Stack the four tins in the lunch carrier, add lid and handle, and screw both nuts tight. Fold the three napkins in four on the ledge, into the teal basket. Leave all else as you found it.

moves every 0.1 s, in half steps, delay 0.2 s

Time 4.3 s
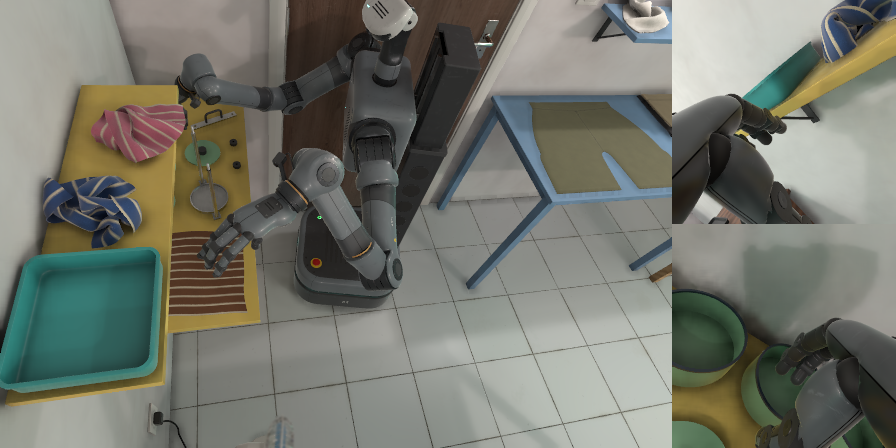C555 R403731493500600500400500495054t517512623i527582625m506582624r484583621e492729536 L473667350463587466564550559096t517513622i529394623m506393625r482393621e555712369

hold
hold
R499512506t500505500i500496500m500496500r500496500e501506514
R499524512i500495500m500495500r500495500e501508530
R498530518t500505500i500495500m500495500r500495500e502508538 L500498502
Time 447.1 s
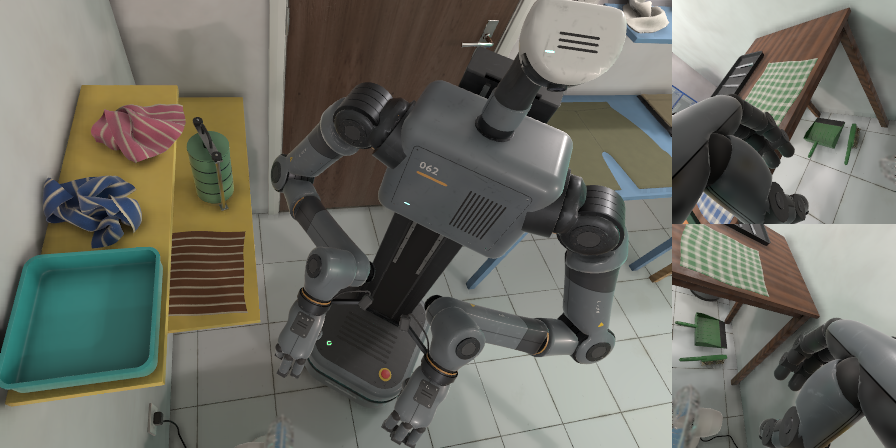C555 R506709317498600497452496412040t517519623i526575624m506575624r487540566e498691423 L554709290498600496548504588038t517481623i526426625m506427625r485426621e654688323

L500498500 B500500416
B500500416
B500500416
B500500416
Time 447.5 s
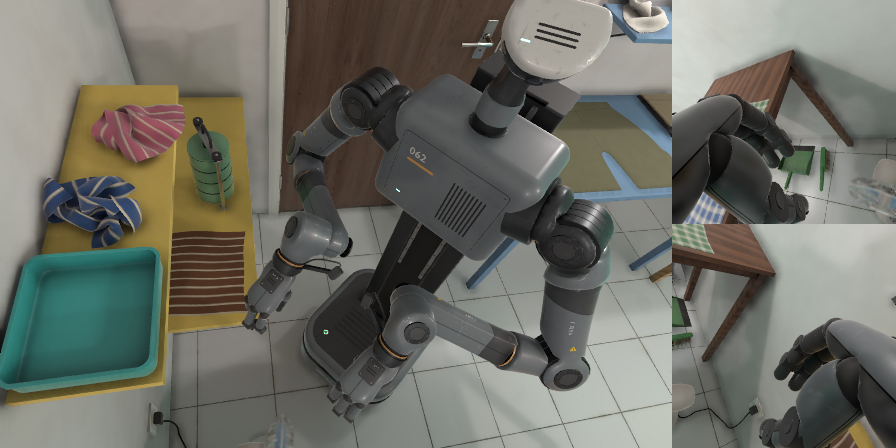C555 R488709342497600497430496428040t517519623i526575624m506575624r487540566e510691448 L527709303497600497570504572038t517481623i526426625m506427625r485426621e629688307

B500500418
B500500420
B500500425
B500500429
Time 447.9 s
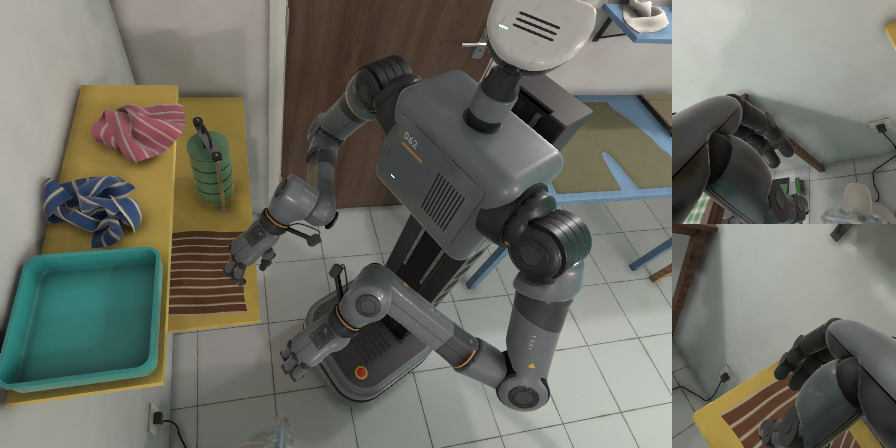C555 R477709368497600498415496447040t517519623i526575624m506575624r487540566e525691465 L506709321496600498585504552038t517481623i526426625m506427625r485426621e606688300

B500500434
B500500441
B500500447
B500500454
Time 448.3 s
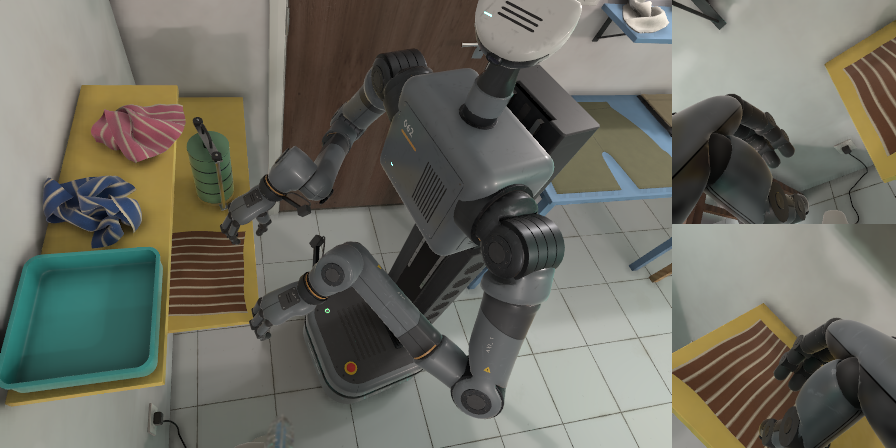C555 R474709389496600499407496464040t517519623i526575624m506575624r487540566e536691474 L493709337496600499593504536038t517481623i526426625m506427625r485426621e590688298

R500500498 B500499462
L502500498 B500499470
B500499479
R500498498 L500500498 B500499487
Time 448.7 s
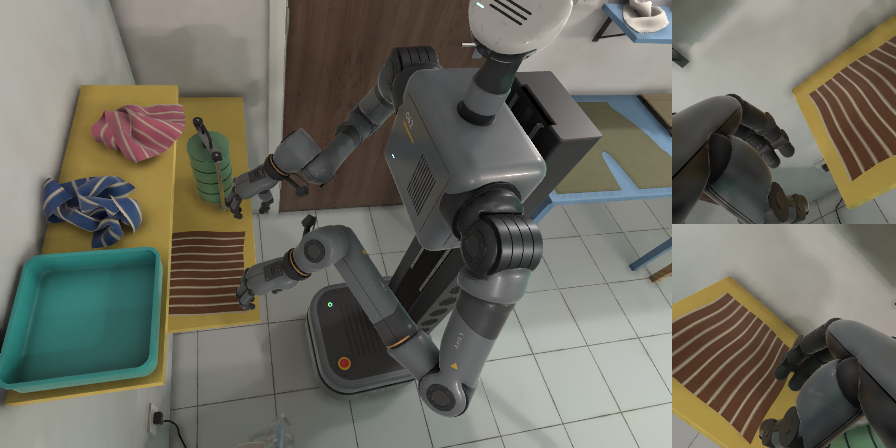C555 R474709406496600499402496479040t517519623i526575624m506575624r487540566e550691481 L485709352496600499598504521038t517481623i526426625m506427625r485426621e574688299

L500500498
R500500498
hold
hold
